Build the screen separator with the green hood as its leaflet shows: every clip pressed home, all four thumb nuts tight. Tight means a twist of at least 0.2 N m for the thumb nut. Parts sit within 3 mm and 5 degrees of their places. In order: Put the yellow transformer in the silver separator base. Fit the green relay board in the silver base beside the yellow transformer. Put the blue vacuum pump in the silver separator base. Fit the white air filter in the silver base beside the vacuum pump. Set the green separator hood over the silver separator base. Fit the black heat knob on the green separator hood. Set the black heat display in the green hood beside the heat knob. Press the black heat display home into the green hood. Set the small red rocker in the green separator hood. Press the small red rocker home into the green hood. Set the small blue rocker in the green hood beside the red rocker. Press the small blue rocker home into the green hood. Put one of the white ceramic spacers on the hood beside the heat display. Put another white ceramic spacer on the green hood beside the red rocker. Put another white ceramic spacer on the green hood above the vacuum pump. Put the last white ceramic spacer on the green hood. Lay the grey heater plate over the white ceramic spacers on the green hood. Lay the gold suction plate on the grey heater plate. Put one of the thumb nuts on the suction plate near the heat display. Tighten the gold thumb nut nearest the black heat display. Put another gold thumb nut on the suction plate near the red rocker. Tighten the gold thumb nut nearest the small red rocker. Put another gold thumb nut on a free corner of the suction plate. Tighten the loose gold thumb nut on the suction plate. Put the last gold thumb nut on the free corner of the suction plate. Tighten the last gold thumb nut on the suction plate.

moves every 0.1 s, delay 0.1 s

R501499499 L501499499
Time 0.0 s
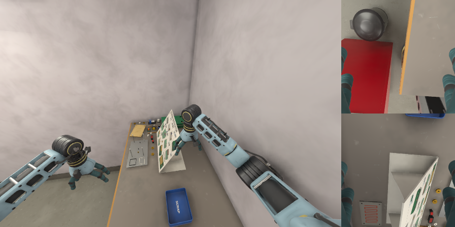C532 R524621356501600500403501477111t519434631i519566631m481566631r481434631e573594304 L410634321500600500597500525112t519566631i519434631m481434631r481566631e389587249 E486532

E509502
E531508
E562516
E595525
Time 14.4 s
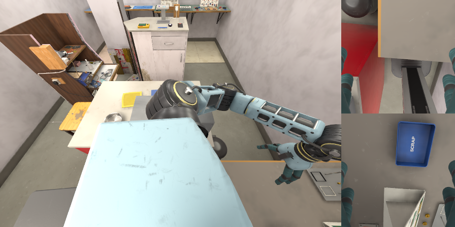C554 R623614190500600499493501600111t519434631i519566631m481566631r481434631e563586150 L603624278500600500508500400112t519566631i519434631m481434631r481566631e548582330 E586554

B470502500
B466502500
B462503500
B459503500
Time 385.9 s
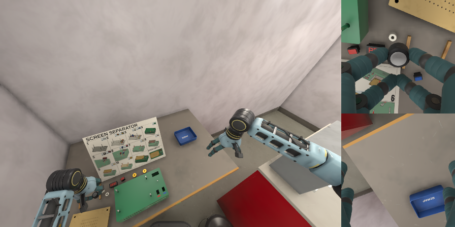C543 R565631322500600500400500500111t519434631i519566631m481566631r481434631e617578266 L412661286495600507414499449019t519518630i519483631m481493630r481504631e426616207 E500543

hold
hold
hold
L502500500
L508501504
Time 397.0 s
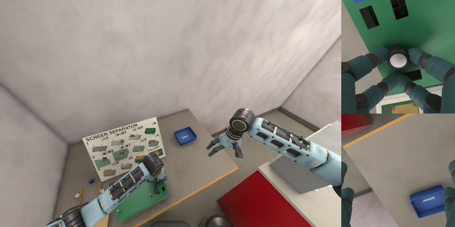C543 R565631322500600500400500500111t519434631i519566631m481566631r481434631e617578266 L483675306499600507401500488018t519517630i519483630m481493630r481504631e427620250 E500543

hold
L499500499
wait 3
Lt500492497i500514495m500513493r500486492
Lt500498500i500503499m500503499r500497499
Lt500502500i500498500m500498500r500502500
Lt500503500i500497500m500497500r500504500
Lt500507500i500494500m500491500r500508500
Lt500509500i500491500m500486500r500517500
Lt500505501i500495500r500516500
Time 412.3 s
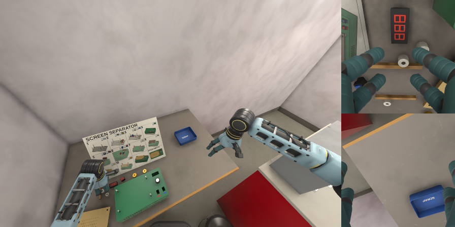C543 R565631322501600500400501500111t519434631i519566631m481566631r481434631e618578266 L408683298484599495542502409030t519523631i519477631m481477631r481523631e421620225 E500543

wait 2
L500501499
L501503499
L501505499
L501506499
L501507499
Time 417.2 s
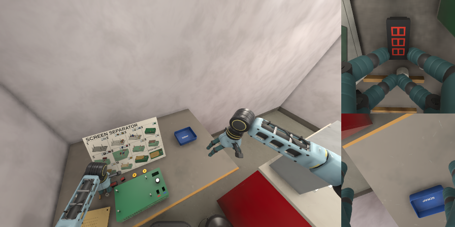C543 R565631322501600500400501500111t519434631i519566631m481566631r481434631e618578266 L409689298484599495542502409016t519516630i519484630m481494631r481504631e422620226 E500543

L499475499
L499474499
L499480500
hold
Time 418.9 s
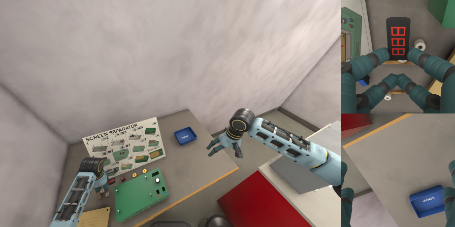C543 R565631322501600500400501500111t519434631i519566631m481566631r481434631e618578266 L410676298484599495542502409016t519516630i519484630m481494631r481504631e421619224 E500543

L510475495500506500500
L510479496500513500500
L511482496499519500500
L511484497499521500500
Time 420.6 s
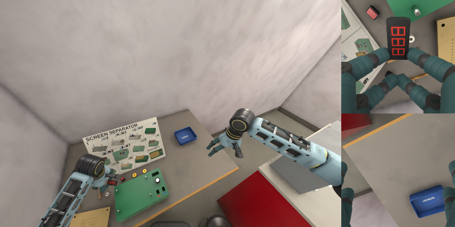C543 R565631322500600500400500500111t519434631i519566631m481566631r481434631e618578266 L419660297484599503492502400016t519516630i519484630m481494631r481504631e412615220 E500543

L520503505500530500500e506503502
L528503508499541499500e507504503
L535503510499551499500e508505505
L540503511499559499500e509506508
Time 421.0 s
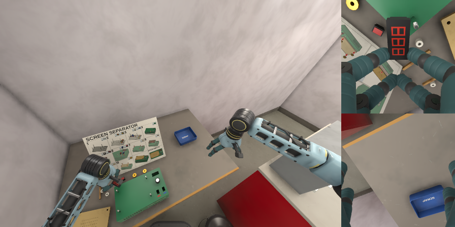C543 R565631322501600500400501500111t519434631i519566631m481566631r481434631e618578266 L426661299486599508459501409016t519516630i519484630m481494631r481504631e414616221 E500543

L545503512499566499500e510506510
L548501512499571499500e510507514
L550500512499575499500e511507518
L550498511499576499500e512507522
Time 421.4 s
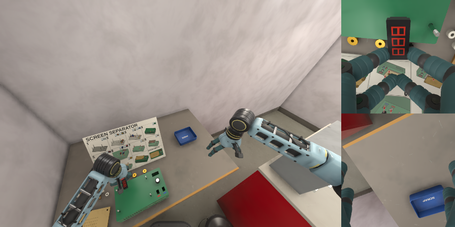C543 R565631322501600500400501500111t519434631i519566631m481566631r481434631e617578266 L441662304495599513408500460016t519516630i519484630m481494631r481504631e417618224 E500543

L549496510499576500500e513507525
L547495509499573500500e514506527
L544494507499569500500e514505527
L539494505500562500500e514504526
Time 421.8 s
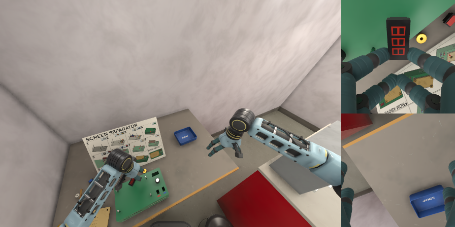C543 R565631322501600500400501500111t519434631i519566631m481566631r481434631e617578266 L459661307506599510413500550016t519516630i519484630m481494631r481504631e422621234 E500543

L533495504500554500500e513503523
L526495502500544500500e511502520
L519496501500532500500
L511497500500520500500e505501510
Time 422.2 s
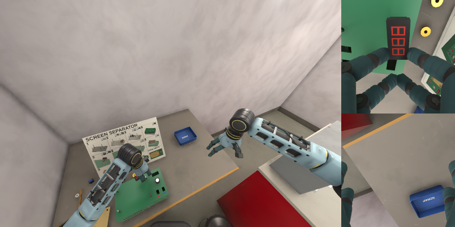C543 R565631322500600500400500500111t519434631i519566631m481566631r481434631e617578266 L469660308510599505451500587016t519516630i519484630m481494631r481504631e425621240 E500543

hold
L502499499
hold
hold
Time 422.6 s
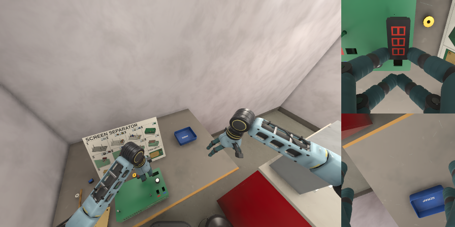C543 R565630322500600500400500500111t519434631i519566631m481566631r481434631e617578266 L471659308510599504459500591016t519516630i519484630m481494631r481504631e426621242 E500543

hold
hold
L499500499
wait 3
L512501505
L524503511500501500500
L534504515
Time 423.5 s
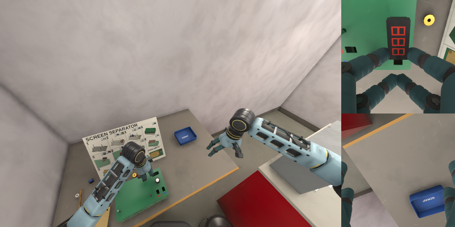C543 R565630322501600500400501500111t519434631i519566631m481566631r481434631e618578266 L474660310510599504459500591016t519516630i519484630m481494631r481504631e428622244 E500543

L536505516
L530508512
L521512508
L514515504
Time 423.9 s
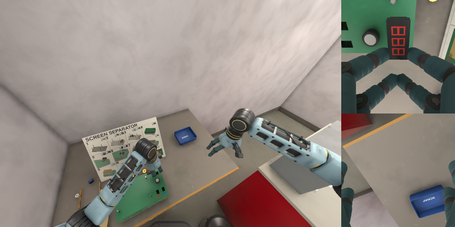C543 R565631322500600500400500500111t519434631i519566631m481566631r481434631e617578265 L484663314510599504460501592016t519516630i519484630m481494631r481504631e435622250 E500543

L510516503e510500501
L506515501
L503515500
L501515499
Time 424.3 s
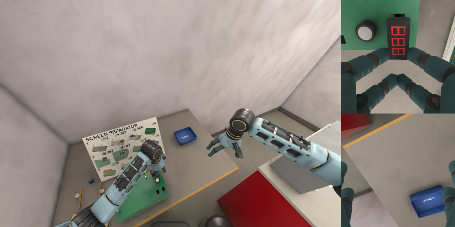C543 R565631322500600500400500500111t519434631i519566631m481566631r481434631e617578266 L487668315510599504460501592016t519516630i519484630m481494631r481504631e438622250 E500543

L500515498
L499511498
hold
hold
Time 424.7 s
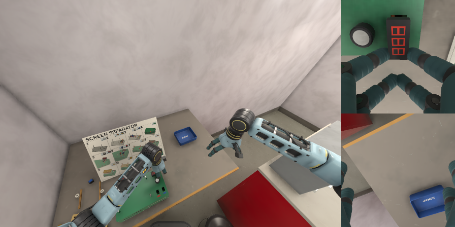C543 R565631322500600500400500500111t519434631i519566631m481566631r481434631e617578266 L487672315510599504460500592016t519516630i519484630m481494631r481504631e437622250 E500543

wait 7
L499500499
L499501500
L498503500
L498503499t499486495i500525487
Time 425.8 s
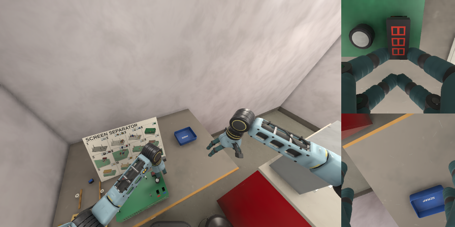C543 R565631322500600500400500500111t519434631i519566631m481566631r481434631e617578266 L487672315510599504460500592016t519516630i519484630m481494631r481504631e437622250 E500543

L498503499
L499503499
L499503499
L499502499
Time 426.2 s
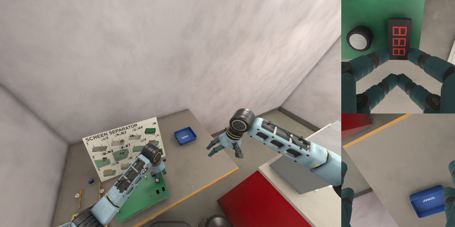C543 R565631322500600500400500500111t519434631i519566631m481566631r481434631e617578266 L487674315510599504460500592016t518517630i519485630m481494631r481504631e437622249 E500543

L499502499
L499503499
L499503499
hold
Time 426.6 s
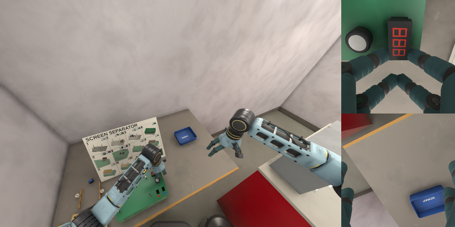C543 R565631322500600500400500500111t519434631i519566631m481566631r481434631e617578266 L487674315510599504460500592016t518517630i519485630m481494631r481504631e437622250 E500543

L498502499
L498503499
hold
hold
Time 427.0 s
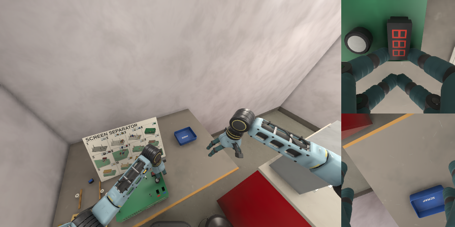C543 R565631322500600500400500500111t519434631i519566631m481566631r481434631e617578266 L487675315510599504460500591016t518517630i519485630m481494631r481504631e437622249 E500543

hold
L499500499
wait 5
L498500499
hold
hold
Lt501485495i499524488
Li499524488
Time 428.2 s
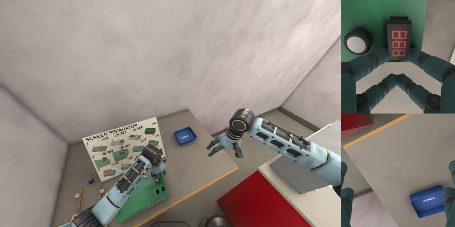C543 R565631322500600500400500500111t519434631i519566631m481566631r481434631e617578266 L487675315510599504460500591016t518517630i519485630m481494631r481504631e437622249 E500543

L498499500501500499500i499525488
L499498500502500498500i498525488
L499497500502500496500t500485494i498525488
L499496499503500494500i498525488
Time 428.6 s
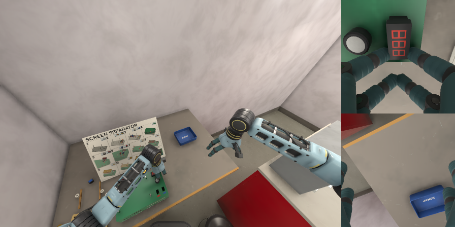C543 R565631322500600500400500500111t519434631i519566631m481566631r481434631e617578266 L487675315511599505460500591016t519517631i519485630m481494631r481504631e437622249 E500543

L499496499503500492500i498524488
L498496499504500492500i499524488
L498497498504500492500i499524488
L497498498504500492500i499524488
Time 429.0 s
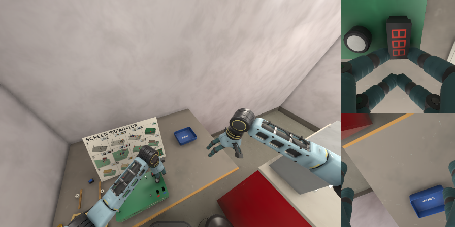C543 R565631322500600500400500500111t519434631i519566631m481566631r481434631e617578266 L487674316519598509459500591016t519517631i519485630m481494631r481504631e434622245 E500543

L497499498503500493500i499524488
L497500498503500494500i499524488
L497500499502500495500i499524488
Li499524488
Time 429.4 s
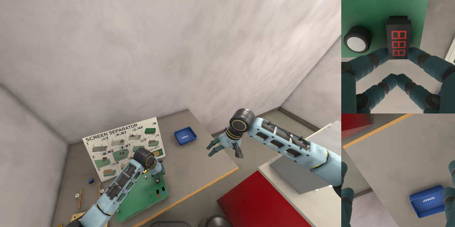C543 R565631322500600500400500500111t519434631i519566631m481566631r481434631e617578266 L486673315526596512459500591016t519517631i519484630m481494631r481504631e432622242 E500543

Li499524488
Li499524488
Li499524488
Li499524488
Li499524488
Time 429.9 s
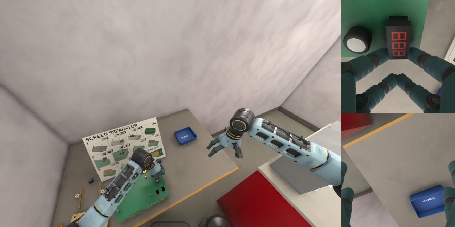C543 R565631322500600500400500500111t519434631i519566631m481566631r481434631e617578266 L486673315528595512459500591016t519516631i519484630m481494631r481504631e431622242 E500543

Li499524488
Li499524488
Li499524488
Li499524488
Li499524488
L499501499i499524488
L500501499i499524488
Li499524488
L501500499i499524488
Li499524488
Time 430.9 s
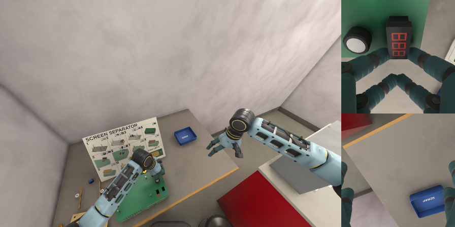C543 R565631322500600500400500500111t519434631i519566631m481566631r481434631e617578266 L487674315528595512459500591016t519517631i519484630m481494631r481504631e432622242 E500543

Li499524488
Li499524488
Li499524488
Li499524488
Li499524488
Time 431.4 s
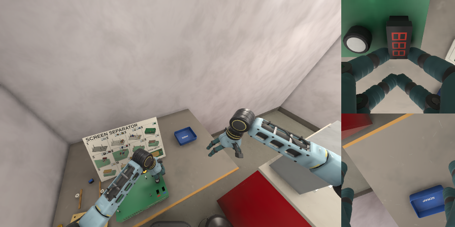C543 R565631322500600500400500500111t519434631i519566631m481566631r481434631e617578266 L487674315528595512459500591016t519517631i519485630m481494631r481504631e432623242 E500543

Li499524488
Li499524488
Li499524488
Li499524488
Li499524488
Li499524488
Li499524488
L500500499i499524488
Li499524488
L501499500i499524488
Li499524488
L501499500i499524488
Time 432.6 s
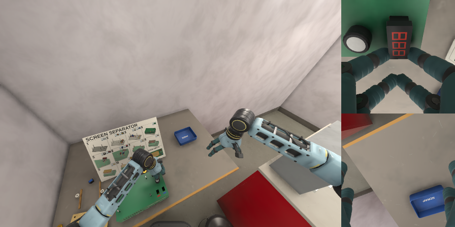C543 R565631322500600500400500500111t519434631i519566631m481566631r481434631e617578266 L487674315528595512459500591016t519517631i519485630m481494631r481504631e432623242 E500543

Li499524488
Li499524489
L500500499i499524489
Li499524489
Li499524488
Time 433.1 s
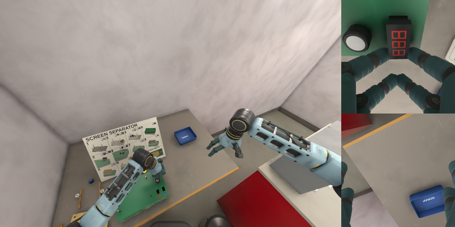C543 R565631322500600500400500500111t519434631i519566631m481566631r481434631e617578266 L487673316528595512459500591016t519517631i519484630m481494631r481504631e432623243 E500543

Li499524488
Li499524488
Li499524488
Li499524488
Li499524489
Li499524489
L500500499501500499500i499524489
L499501499502500497500i499524488
L499501499502500496500i499524488
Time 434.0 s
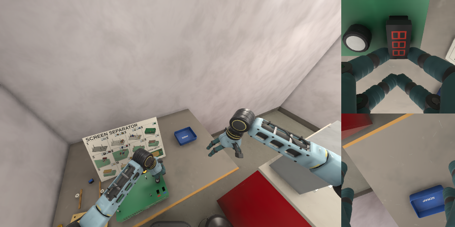C543 R565631322500600500400500500111t519434631i519566631m481566631r481434631e617578266 L487673315528595513459500591016t519517631i519484630m481494631r481504631e432623242 E500543

L499501499502500495500
L499502498
L499502498501500496500
L499502498
